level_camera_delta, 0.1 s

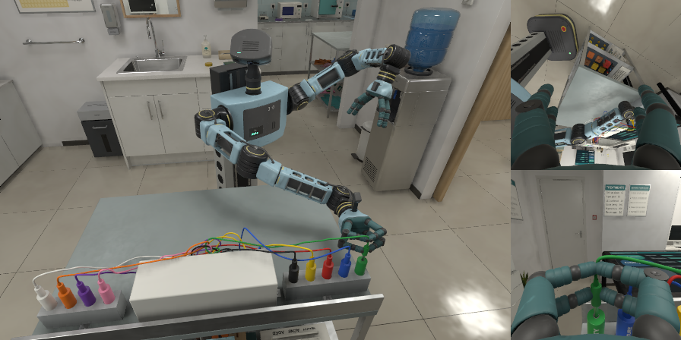R 279 567 467, 8 -11 -99, -100 -1 -8, 0, tips 19 -4 109, 19 6 109, -19 11 107, -19 -11 107. L 409 447 977, -33 91 -23, 57 0 -82, 112, tips 19 66 131, 19 -66 131, -19 -66 131, -19 66 131. Base. Camera 734, 0 57 82, 100 1 0

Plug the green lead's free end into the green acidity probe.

R499506501t500517482i500476472m500478477r500522477 L500500500500500500500 B500500500
